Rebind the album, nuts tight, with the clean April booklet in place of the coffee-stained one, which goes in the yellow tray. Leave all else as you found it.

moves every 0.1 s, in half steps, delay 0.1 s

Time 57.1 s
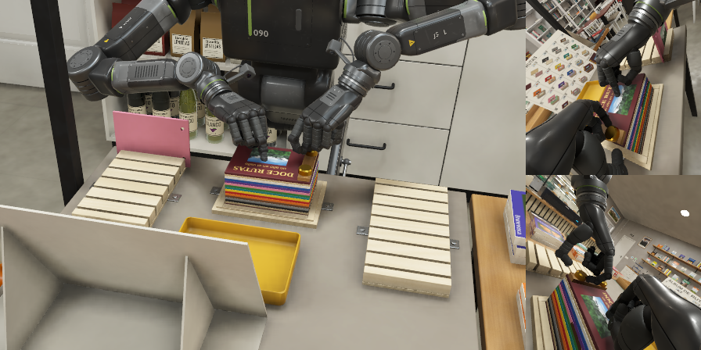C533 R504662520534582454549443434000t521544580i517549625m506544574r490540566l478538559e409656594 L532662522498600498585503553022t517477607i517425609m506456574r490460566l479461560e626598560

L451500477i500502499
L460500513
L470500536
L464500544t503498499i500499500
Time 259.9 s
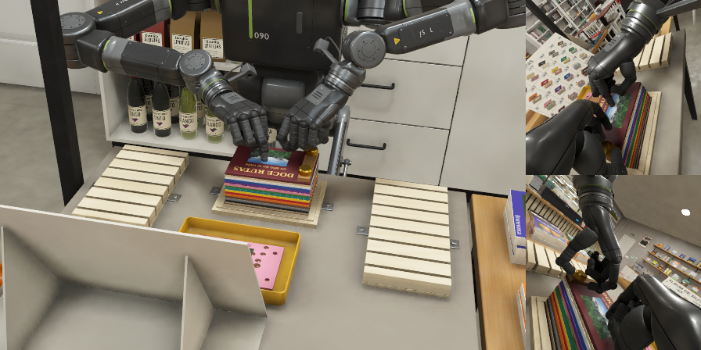C533 R505662519533583454549444434000t521544580i517548625m506543574r490540566l477539560e404634588 L523662523497600498585504553017t517476606i517431606m506456574r490460566l478461560e620596556

L527502451
L533500449
Ri504479490 L544500475
L546502510t494496498
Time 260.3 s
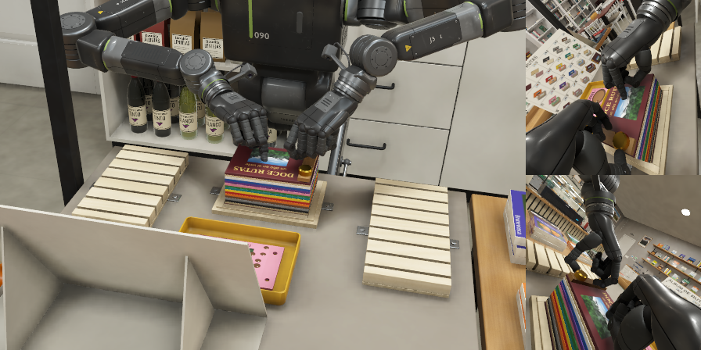C533 R505662519533583454549444434000t521544580i517548625m506543574r490540566l477539560e404634588 L529662516497600498585504553020t518478607i517430608m506456574r490460566l478461560e621597556

R498544499 L524502537t499499499
L491500540e500492504
L474500543t501501500e489486495
L467502546i501504499e482482491
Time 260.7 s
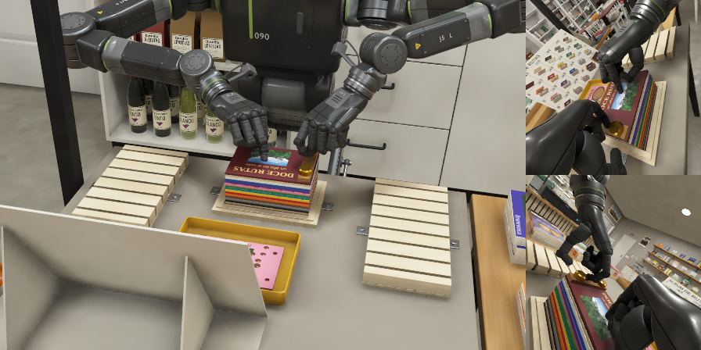C533 R505662519533583455549444434000t521544580i517547624m506543574r490540566l477539560e404634588 L532662522496600497584504553021t516476606i516424609m506456574r490460566l478461560e627599560

Ri504482491 L455502517i501508498e466486474
L448502478i501507498e450488461
L473502457i500501500e468496475
L509502455e501506498
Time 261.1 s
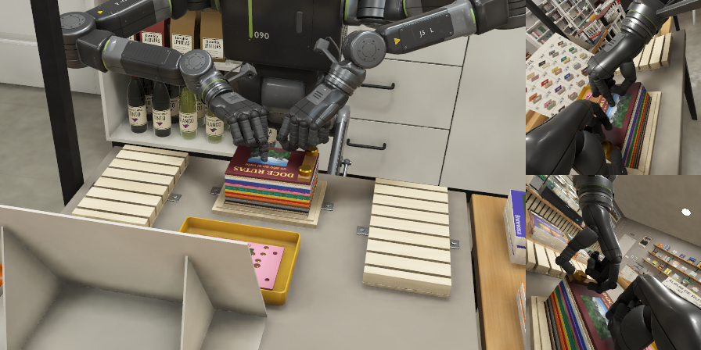C533 R505662519533583455549444434000t521544580i517548625m506543574r490540566l477539560e404634588 L523662523497600498585504553018t517477606i517431607m506456574r490460566l478461560e620596556

L527500451e512510506
L533500449t495498500i500499500e512506508
L545504474t493496499
R499546497 L548502511t494495498
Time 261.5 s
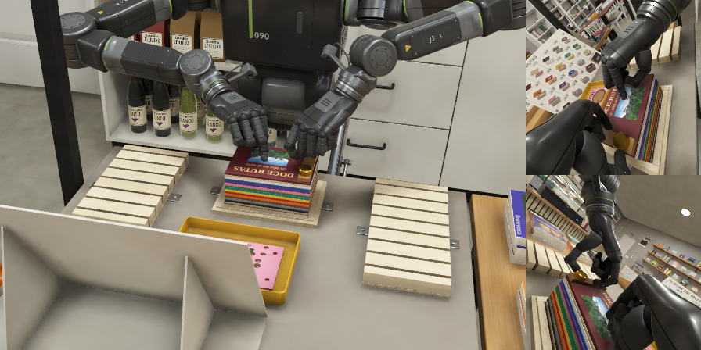C533 R505662519533583454549444434000t521544580i517549625m506543574r490540566l477539560e404634588 L529662516497600498585504553020t518478607i517430608m506456574r490460566l478461560e621597556

Ri504480490 L524500537t499499499
R498544499 L491500540
L472502542t501501500
L468504544
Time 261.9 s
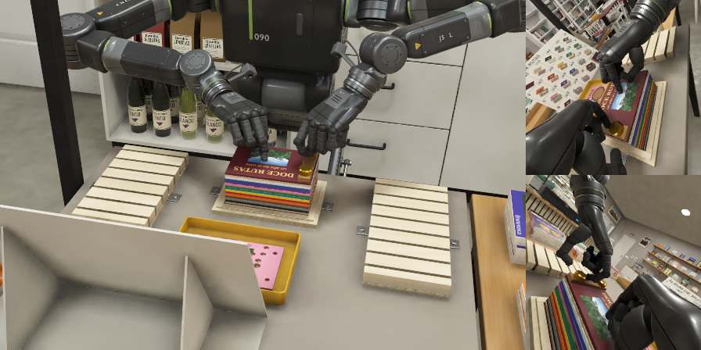C533 R505662519533583454549444434000t521544580i517548624m506543574r490540566l477539560e404634588 L532662522496600497584504553021t516476606i516424609m506456574r490460566l478461560e627599560

L456502516i501507498
L450500479i501506498
L474502459i500501500
L509502455e496498498
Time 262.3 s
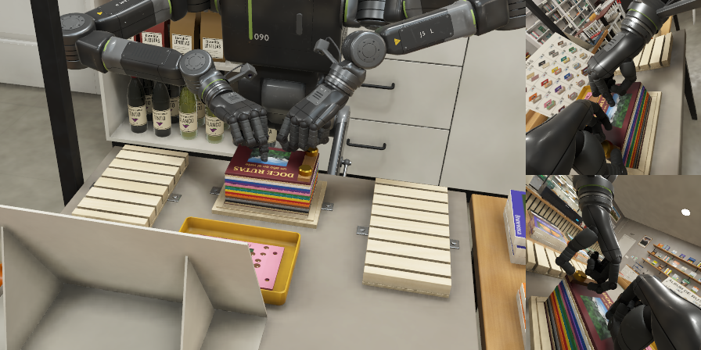C533 R505662519533583454549444434000t521544580i517548625m506543574r490540566l477539560e404634588 L523662524497600498585504553018t516477606i517431607m506456574r490460566l478461560e621597556

L527500451
L533500449t495498500i500499500
L545504474t493496499
Ri504479490 L546504510t495496498
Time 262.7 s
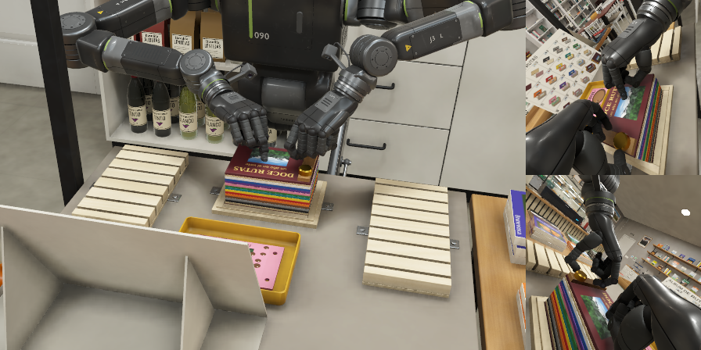C533 R505662519533583454549444434000t521544580i517549625m506543574r490540566l477539560e404634588 L529662516497600498585504553020t518478607i517430608m506456574r490460566l478461560e621597556

R498546499 L524502537t499499499
L490500542
R496544498i504480490 L474500543t501501500
L466502543i501505499
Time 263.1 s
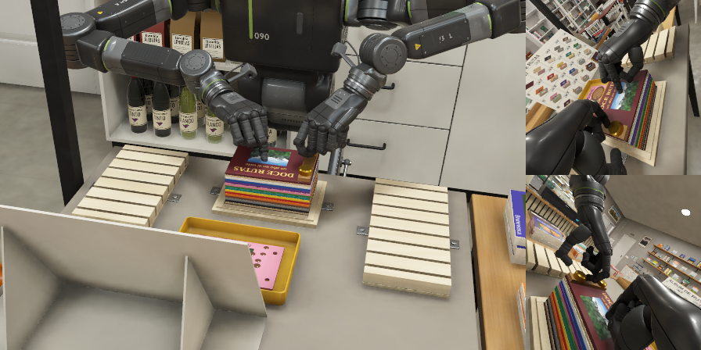C533 R505662519533583454549444434000t521544580i517547624m506543574r490540566l477539560e404634588 L533663521496600497584504553020t516476606i516425609m506456574r490460566l478461560e627599560

L456500516i501508498e465480475
Ri504481490 L447500480i501507498e449478463
L475500458i500501500e469490477
L509502455e501506498
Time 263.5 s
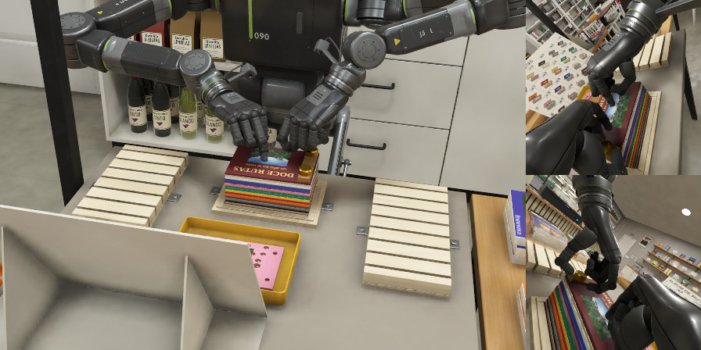C533 R505662519533583455549444434000t521544580i517548624m506543574r490540566l477539560e404634588 L523663524497600498585504553018t517477606i517431607m506456574r490460566l478461560e620596556

L527502451e509510505
L527502448t495498500i500499500
L528502467t491496500
Ri504478489 L521502498500500500500t492495498
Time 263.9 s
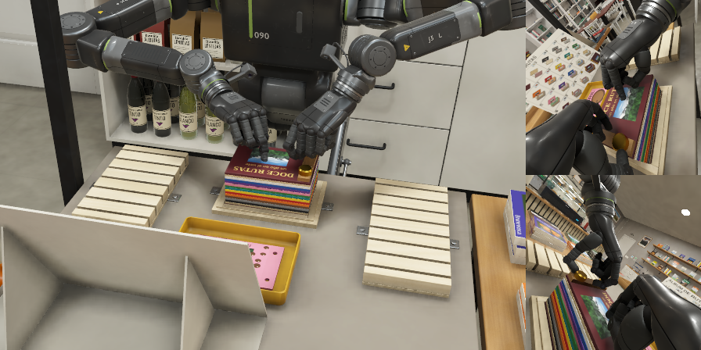C533 R505662519533583454549444434000t521544580i517549625m506543574r490540566l477539560e404634588 L527662518497600498585503553022t524481608i517430608m506456574r490460566l478461560e621597556

Ri505478489 L507502526503500495500t497498499
L491500531504500493500t500500499
Ri504480490 L487500520t501501500
R496546498
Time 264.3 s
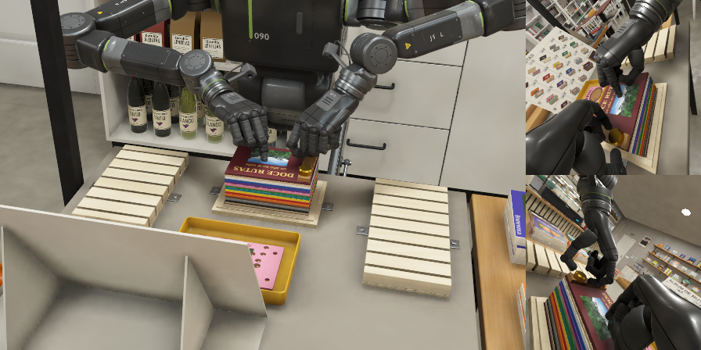C533 R505662519533583455549444434000t521544580i517547624m506543574r490540566l477539560e404634588 L529663521500600499585501553018t516476606i517430608m506456574r490460566l478461560e622597557

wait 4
L497500496
Ri504480490
hold
Ri504481490
hold
hold
Ri504480490 L498502499503470499500e498508495
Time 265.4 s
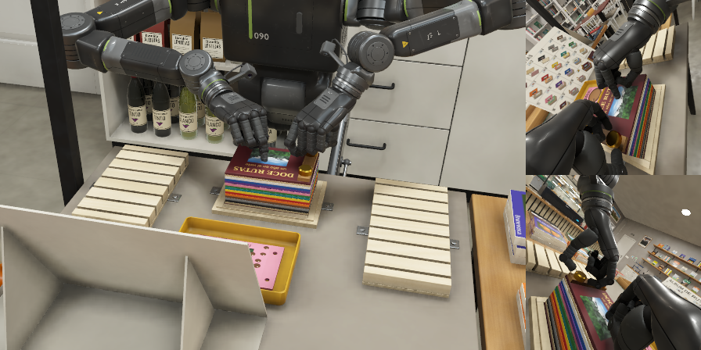C533 R505662519533583455549444434000t521544580i517548624m506543574r490540566l477539560e404634588 L528662521500600499585500553019t517477606i517430608m506456574r490460566l478461560e622596556

L498500499503440499500e489510487
L498500499500422500500
L499500497500412500500
L499500497500402500500
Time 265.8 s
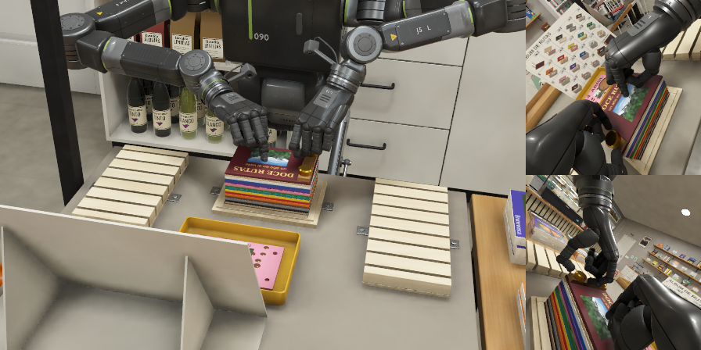C533 R505662519533583454549444434000t521544580i517548625m506543574r490540566l477539560e404634588 L528663522500600501563499577019t517477606i517430608m506456574r490460566l478461560e620597554

L498500499500392500500e408468455
L498500499498388499500
L498500499501386498500e389472459
L498502499501390498500
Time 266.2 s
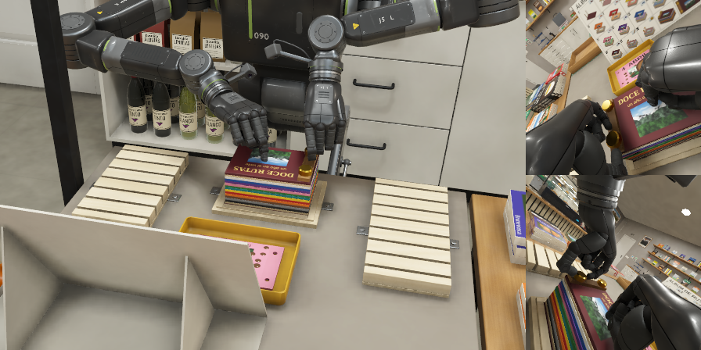C533 R505662519533583455549444434000t521544580i517548624m506543574r490540566l477539560e404634588 L528662522499600500497500600019t517477606i517430608m506456574r490460566l478461560e604592547

L498502499501424498500
L500502500501466498500
hold
hold
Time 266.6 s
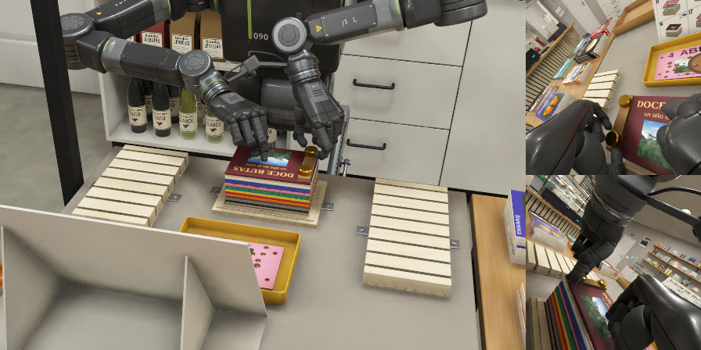C533 R505662519534583455549444434000t521544580i517548625m506543574r490540566l477539560e404634588 L528662522499600500448500585019t517477606i517430608m506456574r490460566l478461560e590591542

hold
L500504496
L503508495t500498500i500503500
L503508495501500498500t501495500i501505500
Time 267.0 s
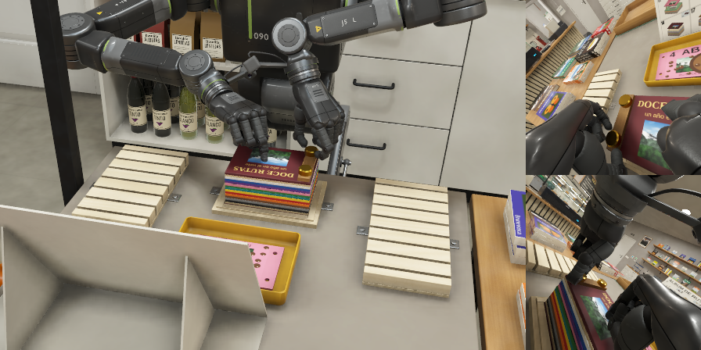C533 R505662519534583455549444434000t521544580i517548625m506543574r490540566l477539560e404634588 L528663522500600500447500585019t517477606i517430608m506456574r490460566l478461560e590591542

hold
Li500505500
Lt500503500i500505500
Lt500499499i501503499
Lt501487495i502512494m500500498r500500498l501500498
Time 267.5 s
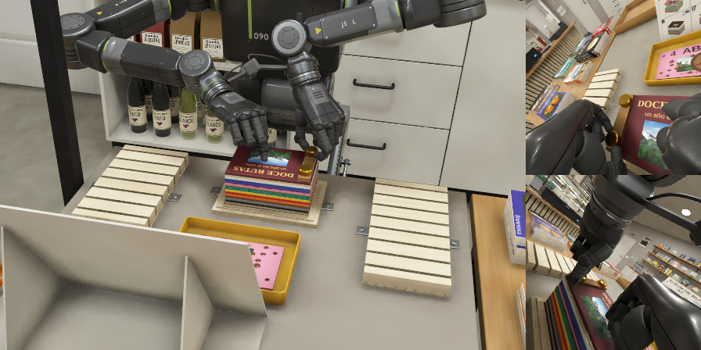C533 R505662519534583455549444434000t521544580i517548625m506543574r490540566l477539560e404634588 L529663522500600500447500585012t517473606i518435608m506456574r490460566l478461560e590591542

Lt502477490i504519488m500500497r500500497
Lt503476488i505522486m500500497r500500497l501500497
Lt503475487i505524485m500500497r500500497
Lm500500497r500500497l501500498
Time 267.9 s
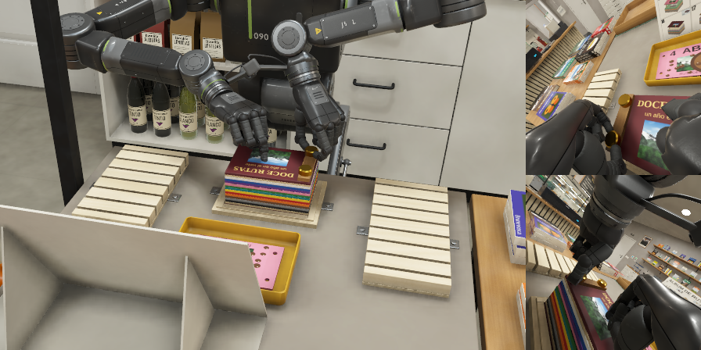C533 R505662519534583455549444434000t521544580i517548625m506543574r490540566l477539560e404634588 L529663522500600500447500585010t518472606i518436607m506456571r490460563l479461557e590591542

Lm500500497r500500497l501500498
Li505525484m500500497r500500497l500500498
hold
Li505525483m500500497r500499498l500500498
